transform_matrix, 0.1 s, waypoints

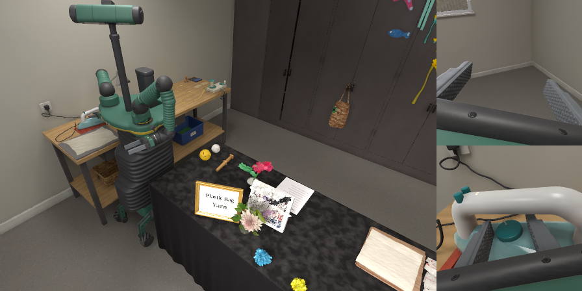R 34 -642 148, 40 -86 -31, -91 -42 0, 51. L 296 369 383, 95 -30 -11, -32 -90 -31, 110. Base. Camera 909 1544 1266, -64 -52 -57, -64 77 1
right matrix: 0.132 -0.907 0.399 0.034 -0.282 -0.421 -0.862 -0.642 0.950 0.001 -0.311 0.148; gripper: 0.051
left matrix: 0.005 -0.321 0.947 0.296 -0.328 -0.895 -0.302 0.369 0.945 -0.309 -0.110 0.383; gripper: 0.110
base: 0.000 0.000 0.000

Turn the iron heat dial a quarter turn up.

right matrix: 0.141 -0.890 0.434 0.035 -0.277 -0.456 -0.846 -0.643 0.951 -0.001 -0.310 0.146
